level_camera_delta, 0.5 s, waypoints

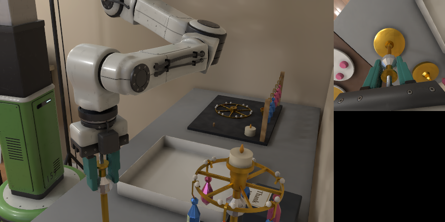R -120 379 554, 0 100 0, 81 0 59, 34. Base. Camera 1367, 1 39 92, 100 -1 0

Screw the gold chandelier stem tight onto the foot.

R500502501500542500495 B500500500
